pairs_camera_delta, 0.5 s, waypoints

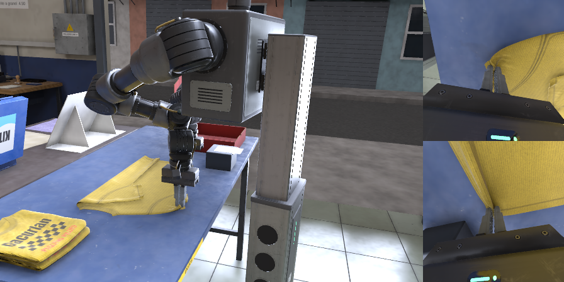R -96 98 1474, -4 96 28, -96 -11 26, 6. L -102 201 1126, -3 96 29, -96 -11 26, 6. Base. Camera 1331, 4 -96 -28

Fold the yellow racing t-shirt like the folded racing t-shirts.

R: position x=-4 y=+2 z=+2 rotation rx=+0.1 ry=+0.0 rz=+0.2 grip=+1 | L: position x=-4 y=+1 z=+2 rotation rx=-0.2 ry=+0.1 rz=+0.2 grip=-5 | base forward=+0 left=+0 turn_left=+0.0
